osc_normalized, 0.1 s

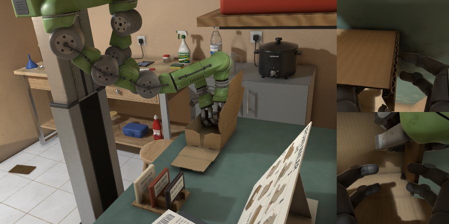R 550 139 74, 2 4 -100, 3 100 4, 43, tips 18 -29 131, 18 30 131, -18 30 131, -18 -29 130. L 500 176 18, 39 -15 -91, 7 99 -14, 22, tips 18 19 131, 18 -19 131, -18 -19 131, -18 20 131. Base. Camera 911 -1050 672, -43 81 -41, 90 43 -9

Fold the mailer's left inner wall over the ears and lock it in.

[0.000, 0.000, 0.000, 0.000, 0.000, 0.000, 0.26, 0.000, 0.000, 0.000, 0.000, 0.000, 0.000, 0.000, 0.000, 0.000, 0.000, 0.000, 0.000, 0.000, 0.000, 0.000, 0.000, 0.000, 0.000, 0.64, 0.000, 0.000, 0.000, 0.000, 0.000, 0.000, 0.000, 0.000, 0.000, 0.000, 0.000, 0.000, 0.000, 0.000, 0.000]
